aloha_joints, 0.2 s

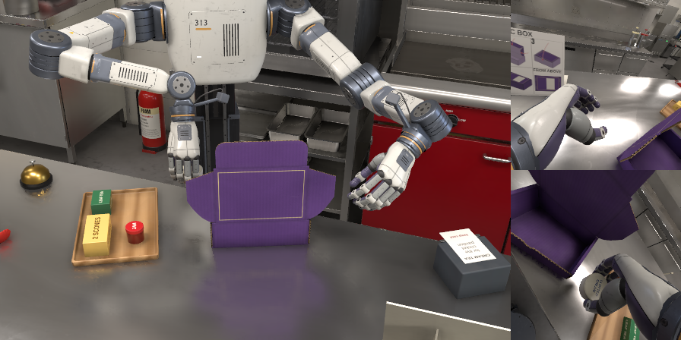R joints 94 39 -107 123 -123 76 -88, 468 -103 120, -17 0 -98, 98 -2 -17, 49, tips 15 14 125, 21 78 126, 4 77 126, -12 70 122, -27 73 110. L joints 67 25 -21 37 81 -79 -8, 736 238 214, -20 -69 -69, -96 28 0, 40, tips 15 -19 124, 21 -74 125, 3 -74 125, -12 -75 122, -27 -77 110. Torso joints 792. Camera 1788 -132 921, -85 12 -52, 14 99 1
[1.176, 0.428, -0.368, 0.648, 1.417, -1.375, -0.133, 0.42, 0.015, -0.019, 0.124, 0.021, -0.074, 0.125, 0.003, -0.074, 0.125, -0.012, -0.075, 0.122, -0.027, -0.077, 0.110, 1.645, 0.675, -1.864, 2.141, -2.142, 1.325, -1.534, 0.51, 0.015, 0.014, 0.125, 0.021, 0.078, 0.126, 0.004, 0.077, 0.126, -0.012, 0.070, 0.122, -0.027, 0.073, 0.110, 0.792]

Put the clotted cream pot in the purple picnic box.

[1.174, 0.428, -0.368, 0.648, 1.418, -1.375, -0.133, 0.42, 0.015, -0.019, 0.124, 0.021, -0.074, 0.125, 0.004, -0.075, 0.125, -0.012, -0.075, 0.122, -0.027, -0.077, 0.110, 1.635, 0.499, -1.822, 2.044, -2.103, 1.379, -1.467, 0.35, 0.015, 0.026, 0.123, 0.021, 0.069, 0.125, 0.004, 0.072, 0.124, -0.012, 0.070, 0.122, -0.027, 0.072, 0.110, 0.793]
